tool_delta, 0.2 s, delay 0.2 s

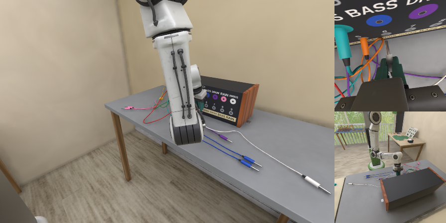R 172 369 782, 28 91 29, 72 0 -70, 12. Base. Camera 1289, -2 45 90, 100 3 0

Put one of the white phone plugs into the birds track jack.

R508502504500500500488 B500500500
